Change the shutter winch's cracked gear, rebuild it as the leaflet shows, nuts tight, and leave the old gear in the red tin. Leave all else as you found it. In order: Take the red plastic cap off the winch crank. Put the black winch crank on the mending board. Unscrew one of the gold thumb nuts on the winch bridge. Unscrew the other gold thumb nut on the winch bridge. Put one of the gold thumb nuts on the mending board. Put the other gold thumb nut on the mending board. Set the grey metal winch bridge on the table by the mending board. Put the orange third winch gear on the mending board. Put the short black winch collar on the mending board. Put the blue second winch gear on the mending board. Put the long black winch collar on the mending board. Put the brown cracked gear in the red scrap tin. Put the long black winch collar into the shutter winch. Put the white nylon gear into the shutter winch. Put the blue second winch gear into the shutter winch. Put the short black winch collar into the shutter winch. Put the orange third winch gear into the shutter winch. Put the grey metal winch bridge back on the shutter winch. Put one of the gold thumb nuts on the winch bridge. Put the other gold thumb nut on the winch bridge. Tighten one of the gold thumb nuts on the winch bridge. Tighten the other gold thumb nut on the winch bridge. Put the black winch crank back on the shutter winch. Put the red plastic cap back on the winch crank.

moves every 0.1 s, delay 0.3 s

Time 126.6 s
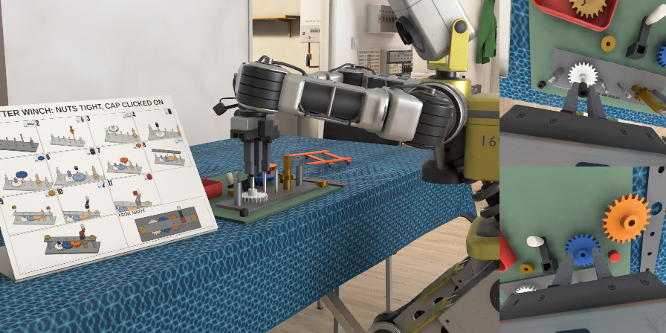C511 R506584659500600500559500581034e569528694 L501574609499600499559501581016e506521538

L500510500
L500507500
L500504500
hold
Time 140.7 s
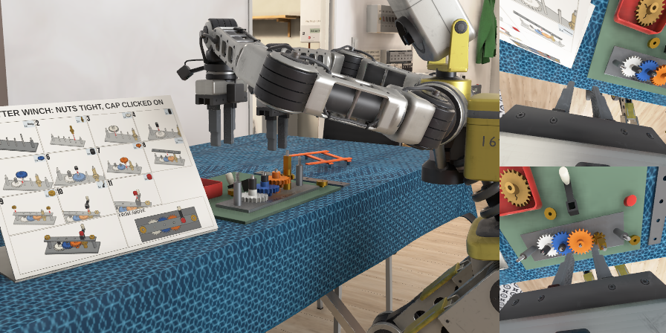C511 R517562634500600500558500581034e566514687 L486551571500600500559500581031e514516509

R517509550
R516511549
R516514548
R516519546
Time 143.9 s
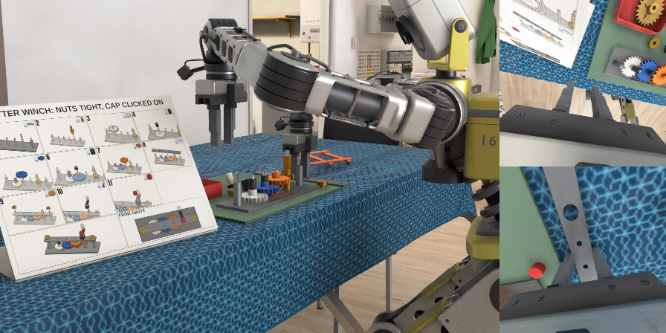C511 R534591685500600499560501580035e600531714 L486551572500600500559500581031e514516508

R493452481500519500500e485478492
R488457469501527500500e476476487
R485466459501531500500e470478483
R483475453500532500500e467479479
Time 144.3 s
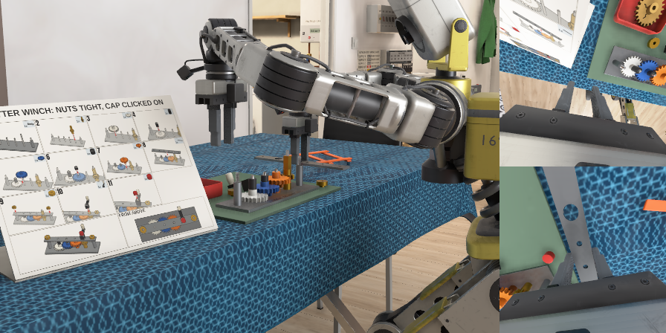C511 R533576682500600499567501574035e597525712 L486551572500600500559500581031e514516509

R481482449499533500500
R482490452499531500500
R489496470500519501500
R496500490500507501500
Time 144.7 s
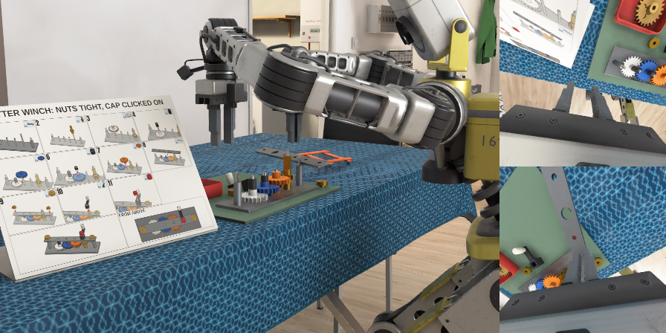C511 R526562665500600500593500537000e584516703 L486551571500600500559500581031e514516509

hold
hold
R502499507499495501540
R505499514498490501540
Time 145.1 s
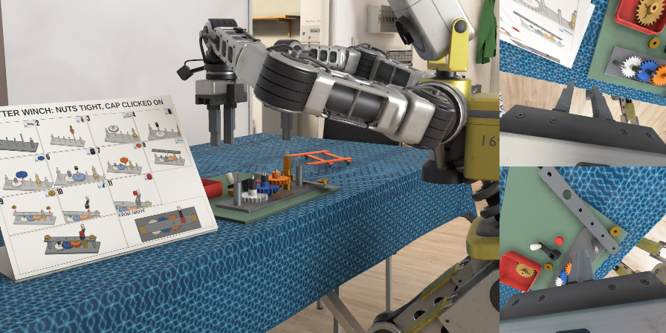C511 R522561654499600500599501515000e579514699 L486551572500600500559500581031e514516509

R507506523497487502540
R508515527497485503515
R508524525497484503500
R506530519498483503500
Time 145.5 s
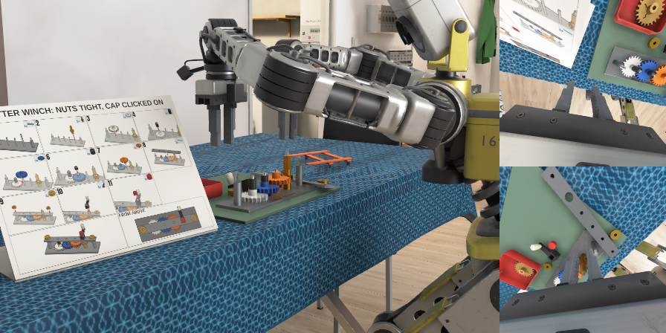C511 R524561658498600498597502524040e583516703 L486551571500600500559500581031e514516509

R503533512498484503500
R502531507498484503500
R501524503498486503500
R500516500498489503500
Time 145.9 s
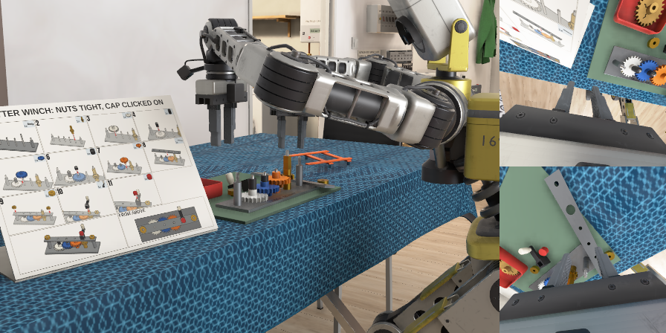C511 R526571668494600493588508546045e591524709 L486551571500600500559500581031e514516509

R500508500499493502500
hold
hold
hold
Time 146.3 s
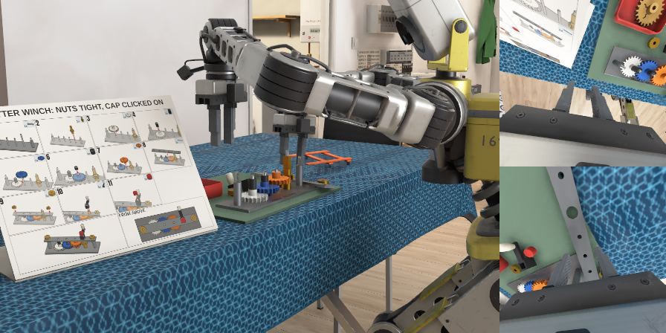C511 R527581669492599489578513561045e594529711 L486551571500600500559500581031e514516509

R499508498
R498517497500501500500
R499519497
R499515498e498501499
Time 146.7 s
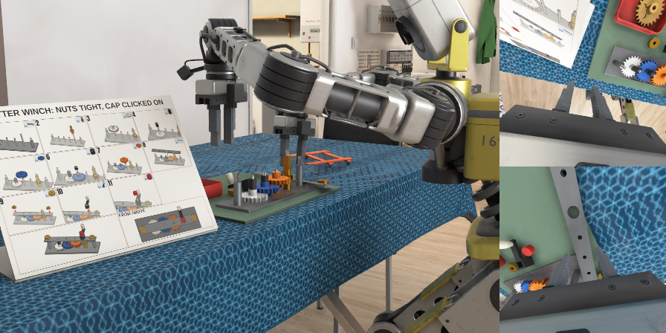C511 R527581669492599489577514562045e593529711 L486551571500600500559500581031e514516509

R499511499e498500499
R499507500
hold
R500501500
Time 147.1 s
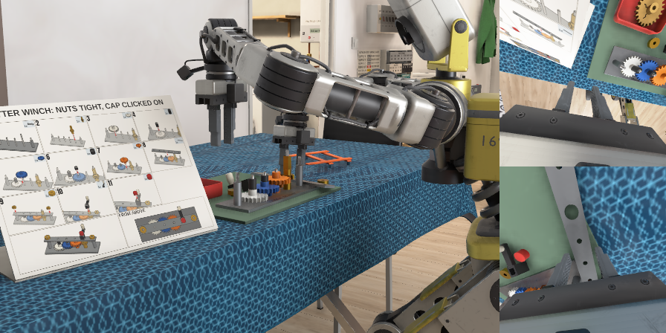C511 R526588668492599489577513562045e592531711 L486551571500600500559500581031e514516509

R500501500500500500460
R500501500500500500460
R500500500500500500460
hold
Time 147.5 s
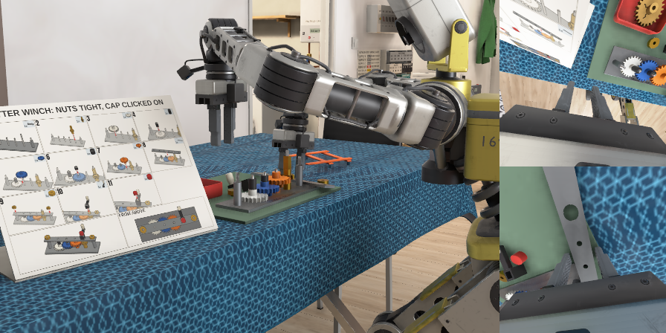C511 R526590667492599489577514562045e592532711 L486551571500600500559500581031e514516509

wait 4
R500493500
R500485500
R500473500
R500463500
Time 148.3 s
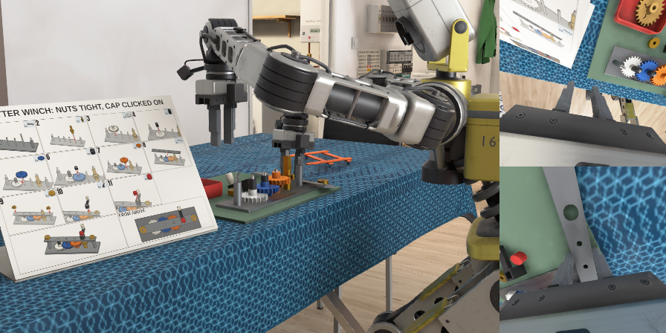C511 R526589668492599489578513562035e592531711 L486551571500600500559500581031e514516509

R499455500
R499453498500501500500
R498460493500506499500
R496471486501512498500
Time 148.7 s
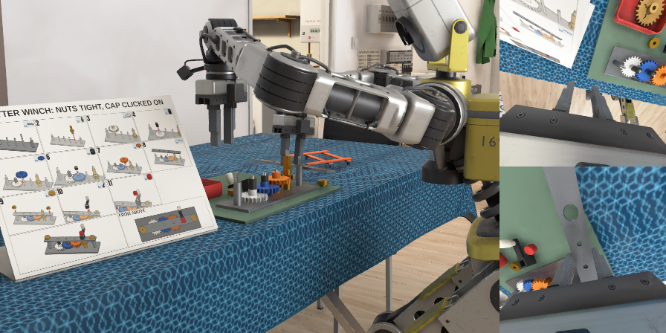C511 R526575668492599489577513562035e592526710 L486551571500600500559500581031e514516509

R492482479501518497500
R491489473501523496500
R489494468501527495500e474485480
R488496465502530496500e472484476
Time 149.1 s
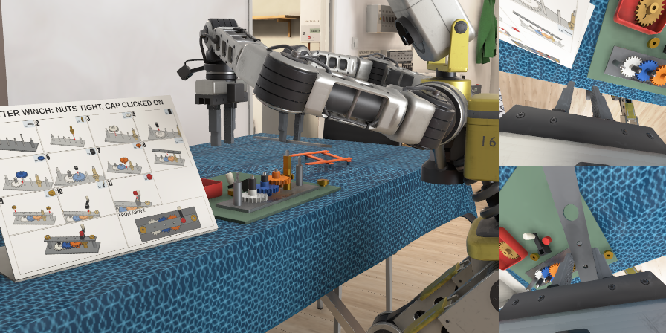C511 R524562662493599491587511548035e587519706 L486551571500600500559500581031e514516509

R487497463503532496500e471485472
R488499462503533496500e472488470
R488500462502533497500e474490469
R488501464502532498500e477491469
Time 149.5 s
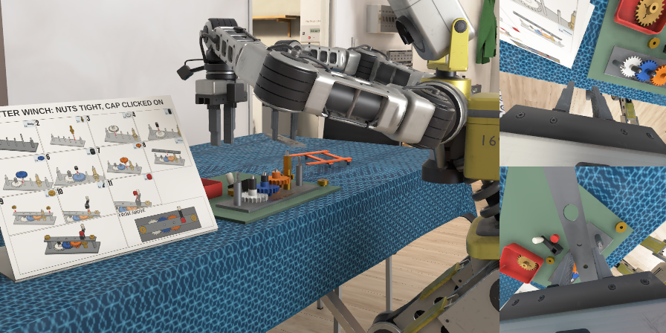C511 R519560648497600496600503507035e575513696 L486551571500600500559500581031e514516509

R488501467501529499500
R490502470500526500500
R492502475500521501500
R494502482500515501500
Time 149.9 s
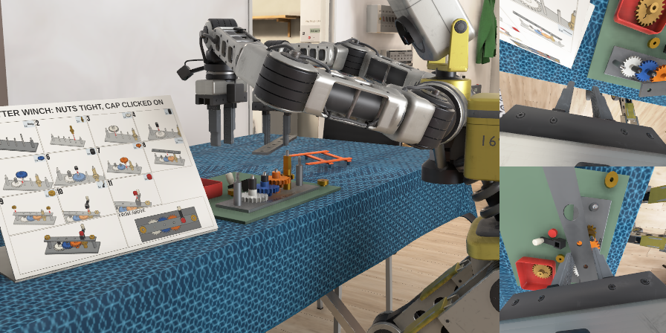C511 R514561632500600500592500461035e565510683 L486551571500600500559500581031e514516509

R497501490500508500500
hold
R500499500
hold
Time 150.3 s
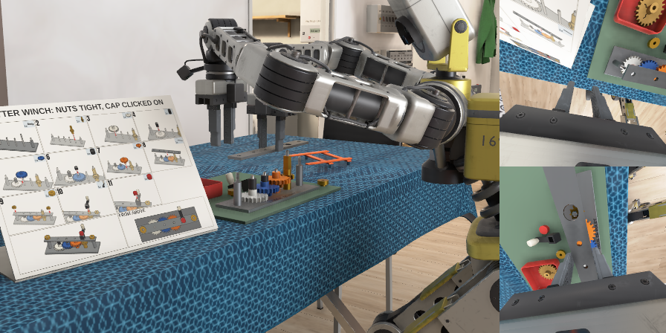C511 R511563624500600500580501440035e561509676 L486551571500600500559500581031e514516509

hold
R500501500
R500503501499501500500
R500506501
R500508500
R500509499
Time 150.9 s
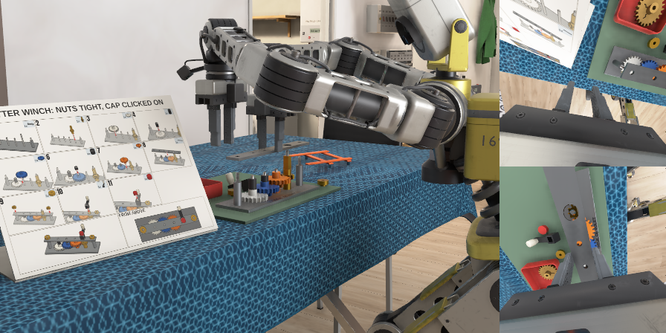C511 R511563624500600500580500440035e561510676 L486551571500600500559500581031e514516509

R500508499
R501508500
R501509500
R500510500
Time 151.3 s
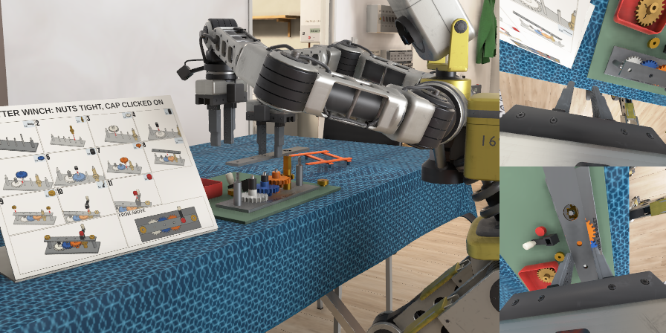C511 R511567624500600499580500440035e561512677 L486551571500600500559500581031e514516509

R500509500
R500509500
R500508500
R500507500
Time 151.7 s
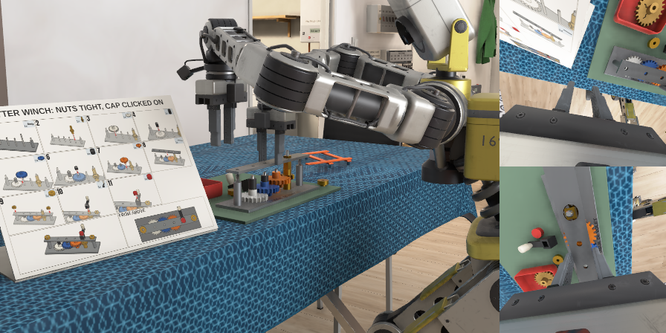C511 R511572624500600499580500440035e560514677 L486551571500600500559500581031e514516509

R500505500
R500502500
R500500500
hold
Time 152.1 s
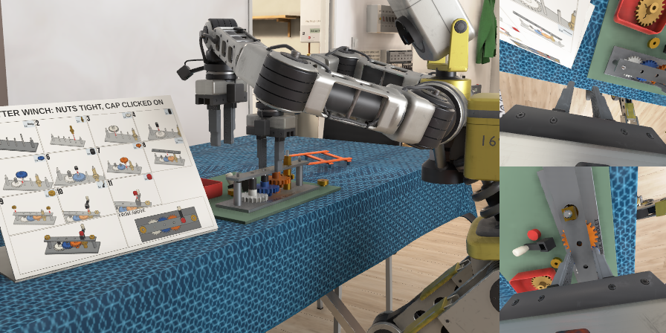C511 R511575624500600499580500440035e560515678 L486551571500600500559500581031e514516509

hold
R500500500500500501515
hold
hold
hold
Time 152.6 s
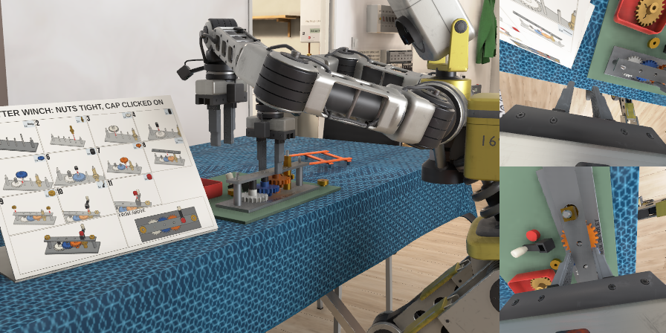C511 R511576624500600500580500440036e560515677 L486551571500600500559500581031e514516509

R500497500 L500499505500499500509
R500492500 L501498515500498500500
R503483503500491500500 L502498528500497500500
R507473506500476500500 L503500540500496500500
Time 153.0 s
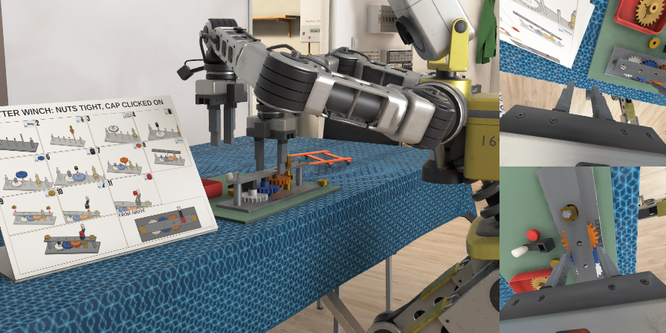C511 R511575624499600500580500440050e560515678 L486551572500600500558500581037e514516509

R515469514500461500490 L504503547500495500500
R525473523500451500500 L504506549500495500500
R533481531500446499500e527498534 L504509549500496500500e494495541
R537490534500445499500e531503537 L504511548500496501500
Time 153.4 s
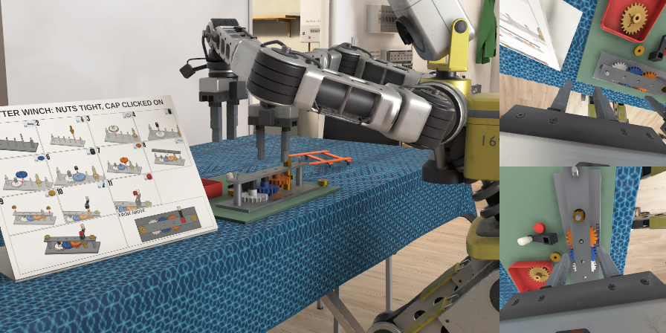C511 R515565627499600500595501468045e563512681 L487551587500600499554500584040e510514522

R538499534500444499500e533510537 L503514546501495501500
R538508534500444500500e534516535 L503519545501495500500
R536517533500444499500e535522533 L503524543500495500500
R533525531500444499500e534524528 L503528539500496500500
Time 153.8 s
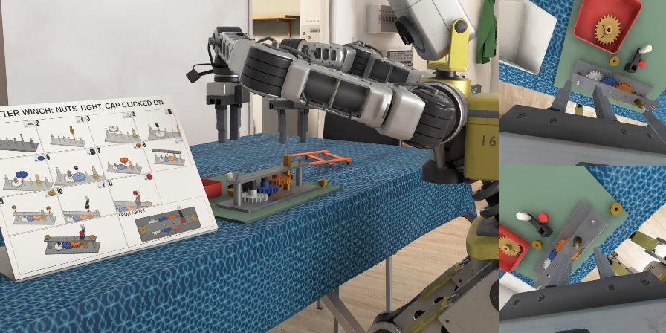C511 R530560641500600499589501546040e576513696 L488556608500600499548501588040e507513540

R527532525500444499500e529523521 L502533532501496500500
R520537517500444500500 L501536523501495501500
R512535510500448500500 L501533514500495501500
R506526505500454500500 L500525506500496500500
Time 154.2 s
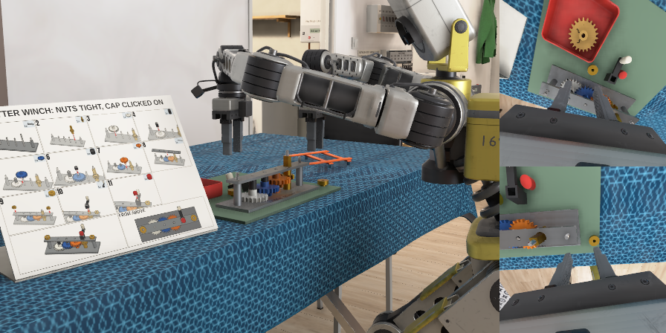C511 R543570654500600499527501596040e590523709 L489568625500600499542500591040e508518556

R502515502501467500500 L500515502
R500507500501485500500 L500506500
hold
hold
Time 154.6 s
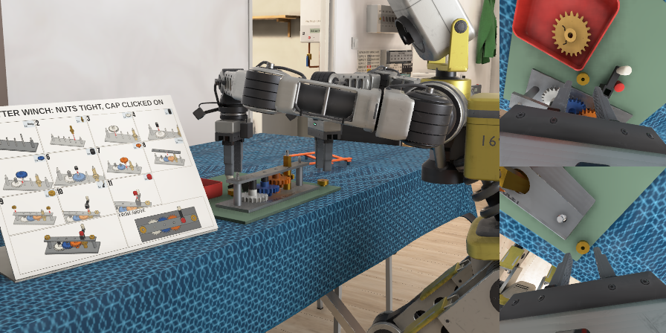C511 R547582657500600500462501593040e594530711 L489579628500600499536501593040e507523559

R500499500
hold
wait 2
R500499500
hold
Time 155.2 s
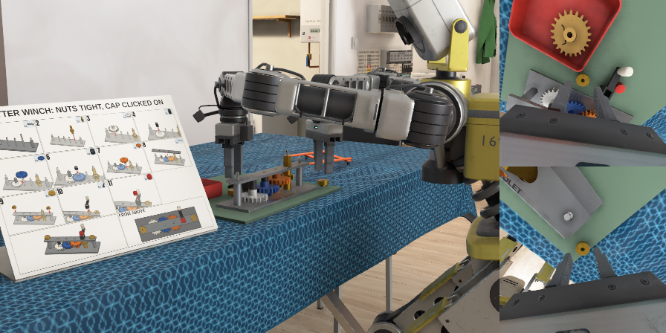C511 R547582657501600500460500592040e593530711 L489579628500600499537500593040e507524559

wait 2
R500509500 L500511500
R500516500 L500522500
R500518500499499500500 L500525500
R500515500 L500520500501500501500
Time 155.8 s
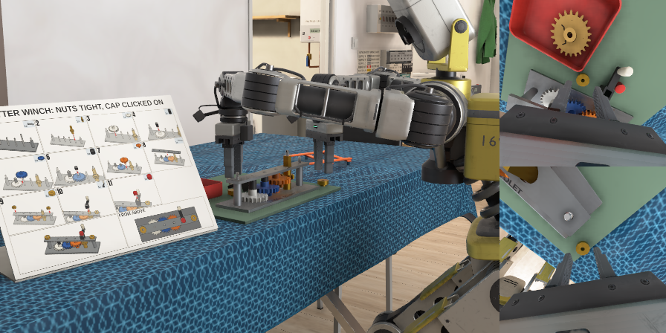C511 R547582657500600500460500592040e593531711 L489579628500600500537500593040e507524559

R500511500 L500514500
R500507500 L500510500
hold
R500501500
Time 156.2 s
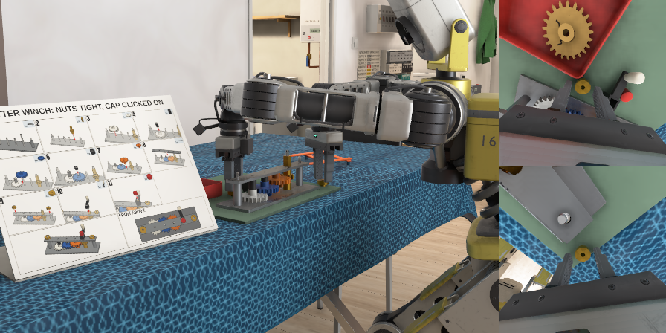C511 R547589657500600499459501591040e594534711 L490589628499600500537500593040e506529558

R500500500500500500460 L500500500500500500460
hold
hold
hold
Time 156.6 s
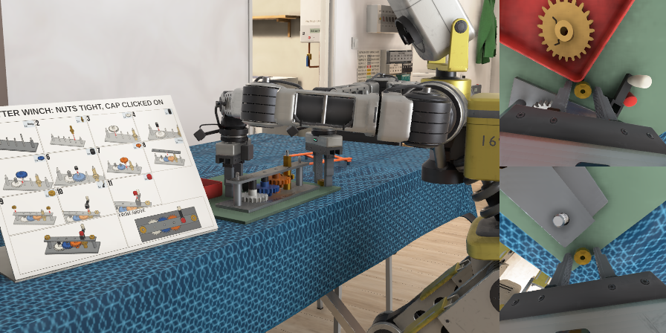C511 R547590657500600499459501591040e594534711 L489590628499600500537500593040e506530558

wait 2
R500495500 L500494500
R500488500 L500487500500497500500e501490500
R500480500e500487500 L501476497500483500500e501484497
R499472500 L501468492500467500500e500482493
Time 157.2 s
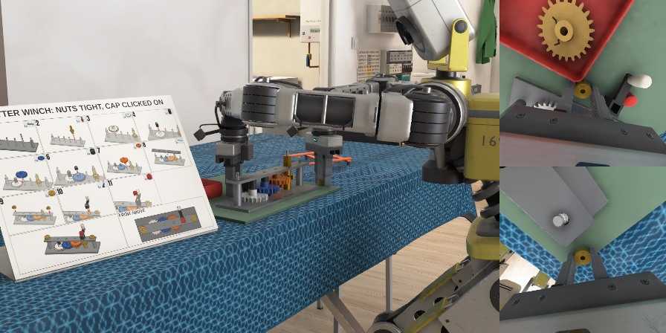C511 R547590657501600499459501591027e594534711 L489590628499600500537500593029e506529558

R492462497500496500500 L501464482500454500500e499480483
R484457493500492500500 L503465472500447499500e499478472
R473465488500488500500 L503472462500443499500e499481463
R466477485500486500500 L504479457500442500500e501483458
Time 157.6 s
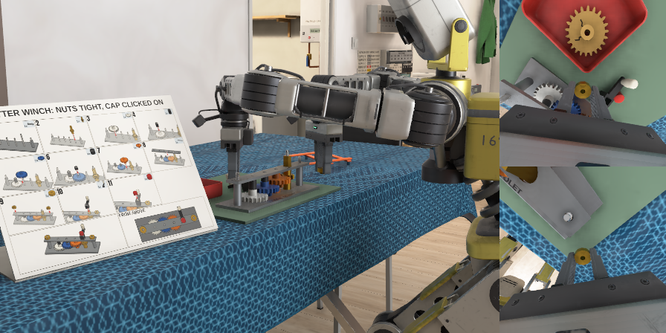C511 R545578656500600499457501590027e593528711 L490577625499600500495500600029e507522555

R470491487500487500500 L504488457499442500500e503488458
R480500492500490500500 L504493460499443500500e504492462
R490503497500494500500 L503499469500449500500e504495470
L502502480500459500500e503497480
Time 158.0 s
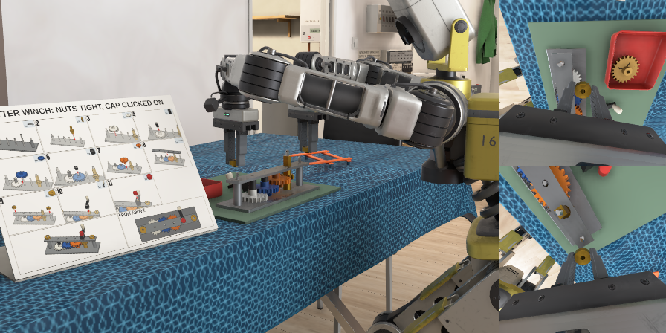C511 R533567651501600499441501581027e581523703 L492568608500600500422500563029e507514538

L501502490500476499500e502498491
L500501497500491500500e501499498
R500500500
hold
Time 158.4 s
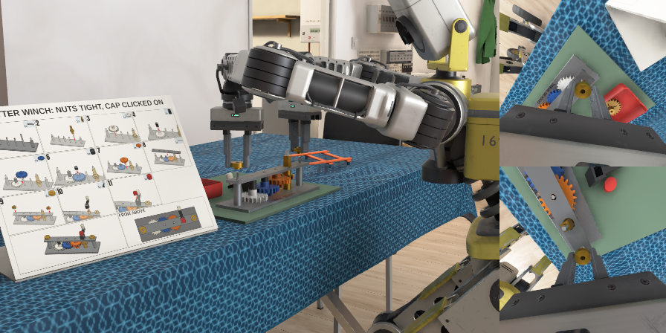C511 R531568650501600499437501578027e579523702 L493568598500600499400500509029e508513528

hold
R500502500500500501500 L500502501
R500504499 L500504501499500500500
R500508500501500501500 L500507500
R500510500 L500509500
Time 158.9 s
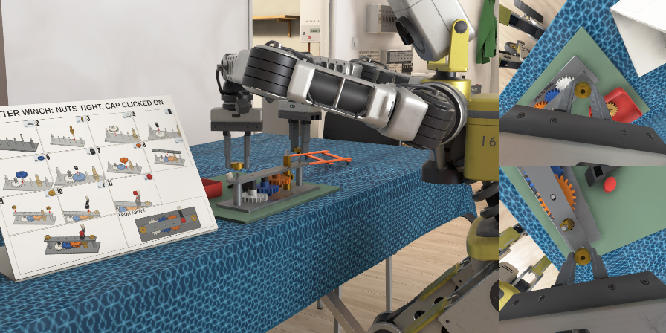C511 R531568650501600499437501578027e579523702 L493568598500600499400500507029e508513528

R500509500 L500510500
R500507500 L500508500
R500504500
hold
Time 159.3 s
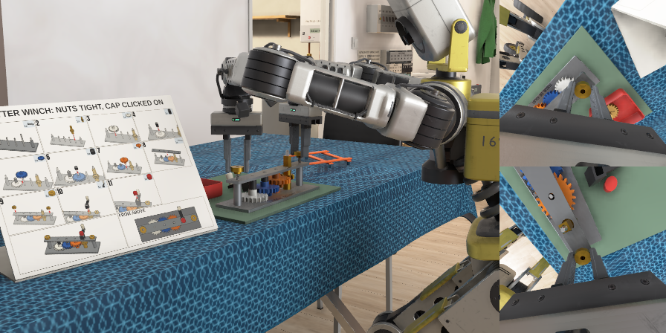C511 R531571650500600500437500578027e579525702 L493571598500600498400500507029e508514529

R500501500
hold
R500501500500504500500 L500501500500504500500
R500501500500523500500 L500501500500523500500
R500501500500544500500 L500501500500544500500
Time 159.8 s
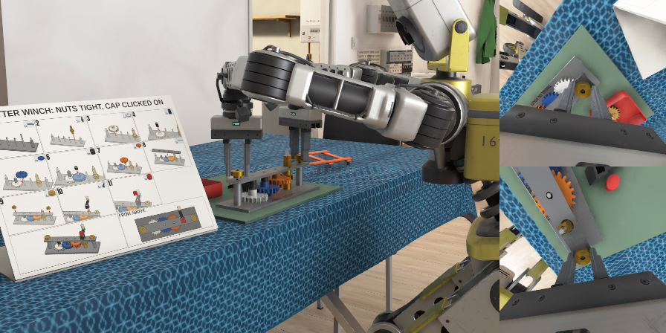C511 R531573650500600500437500578027e579525702 L493573598500600498400500507029e508515529

R500501500500555500500 L500501500500555500500e499504498
R500501500500557500500 L500501500500558500500
R500501500500557500500 L500501500500558500500
R500501501500557500500e502493500 L500501500500557500500
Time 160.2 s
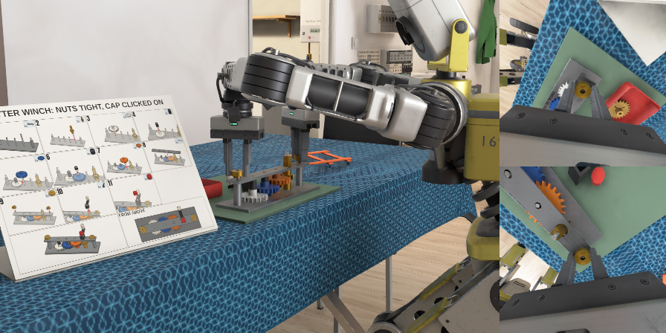C511 R531573650500600500475500597027e579525702 L493573598499600499412500548029e507516528

R500501501500557501500 L500501501500557500500e499505499
R500501501500557500500 L500501501500557500500
R500501501500557500500 L500501501500557500500e499504500
R500501501500557500500 L500502501500557500500
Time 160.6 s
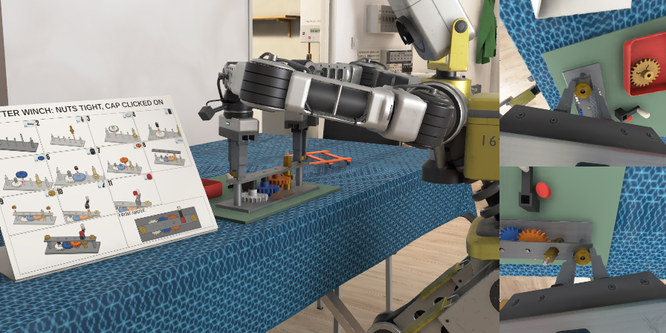C511 R531573650500600500555500583027e580522702 L493573598499600500477500597029e507519528

R500501501500557500500 L500502501500557500500
R500501501500557500500 L500502501500557500500e500502499
R500501501500557500500 L500502501500557500500
R500501501500557500500e501491498 L500502501500557500500
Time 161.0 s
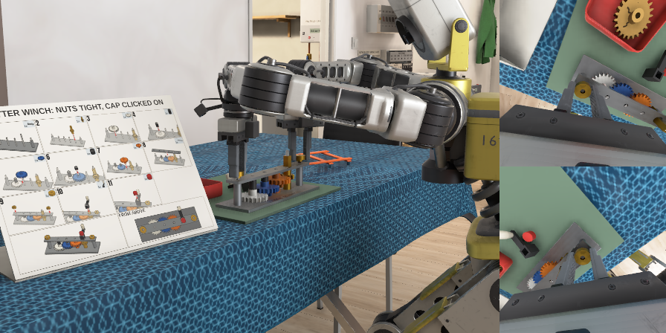C511 R531573650500600500599500515027e580520702 L493573598499600501557500582029e507521527

R500501501500557500500 L500502501500557500500
R501501501500558500500 L500502501500557500500
R501501501500558500500 L500502501500557500500
R501501501500557500500 L500502501500557501500e499504502
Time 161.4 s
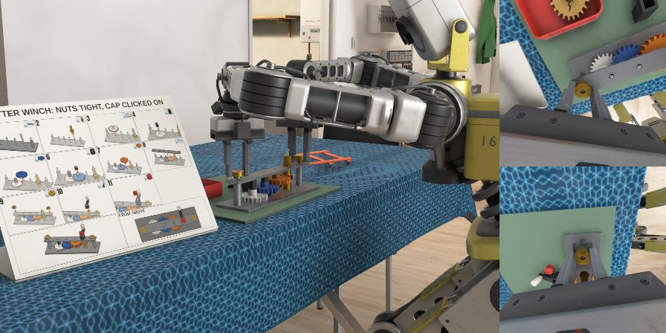C511 R531573650500600500577500437027e581517702 L493573598500600501599500513029e506522527

R501501501500557500500 L500502501500557500500
R501501500500557500500e501491498 L500502501500557500500e500502501
R501501500500557499500 L501502501500557500500
R501501500500557499500 L501502501500557500500
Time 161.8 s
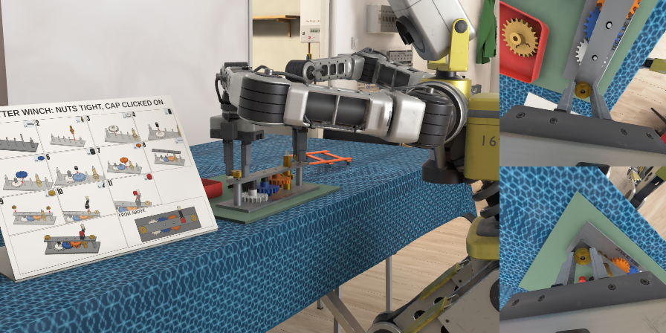C511 R530573650500600500504500400027e581515701 L493573598501600501576500435029e506524527

R501501500500557500500 L501502501500557500500e500502500
R501501500500557500500 L501502501500558500500
R500501500500557499500e501490497 L501502501500558500500
R500501500500557500500 L500502500500557500500
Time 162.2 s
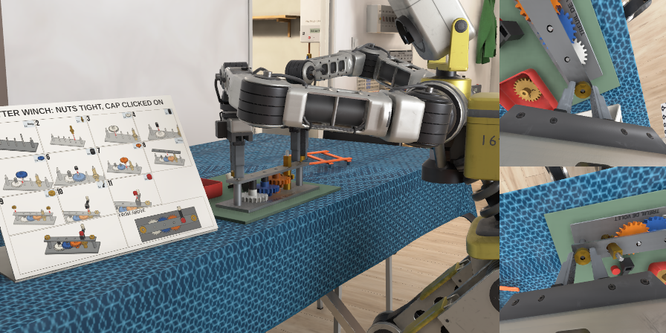C511 R531573650500600500428500430027e582512701 L493573598501600500503500400029e506525528

R500501500500557500500 L500502500500557500500
R500501500500553500500 L500502500500553500500
R500501500500533500500 L500502500500534500500
R500501500500512500500 L500502500500513500500
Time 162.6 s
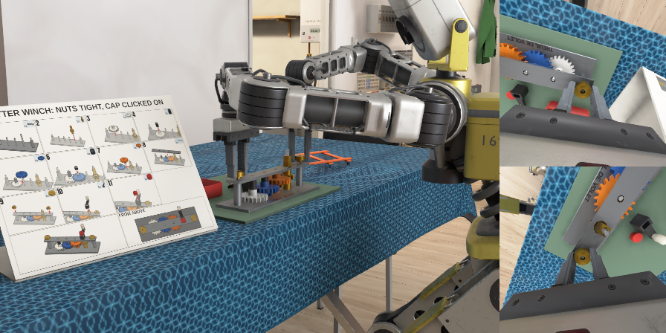C511 R531573650500600500400500506027e582508699 L493573598501600499427500431029e505527529

R500501500500502500500
hold
R500500500 L500500500500500500500
hold
